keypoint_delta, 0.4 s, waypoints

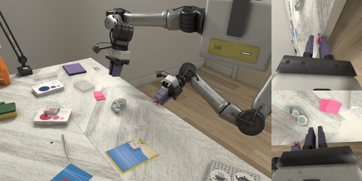R -79 431 948, -18 97 -15, -65 0 76, 11. L 114 534 912, -70 50 -50, 41 86 29, 19. Base. Camera 551, 1 48 88, 100 -2 0

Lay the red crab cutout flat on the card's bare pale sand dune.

R500500500 L500500500492483494508517506 B500500500
